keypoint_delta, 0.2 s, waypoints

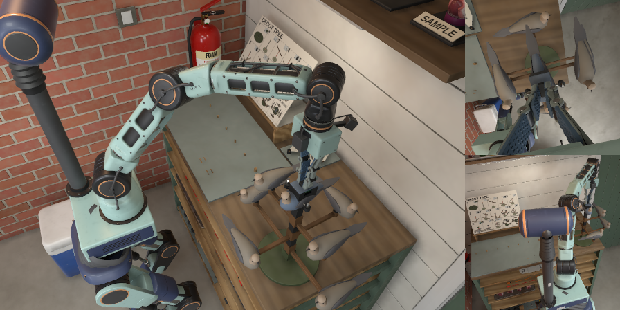R 182 704 602, 0 100 0, 49 0 -87, 11. Base. Camera 1092, 0 72 70, 100 0 0

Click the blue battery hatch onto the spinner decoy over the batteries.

R502520500503500491493500509 B500500500
